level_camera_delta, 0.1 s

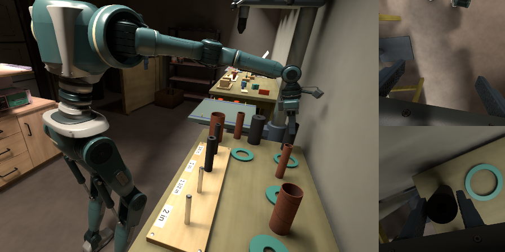R 416 310 685, 24 96 -13, -47 -1 -88, 45. L -258 167 1060, 0 100 0, -81 0 59, 110. Base. Camera 408, 2 43 90, 100 -6 0

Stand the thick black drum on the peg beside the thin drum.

R500499500500500500497 B500500500
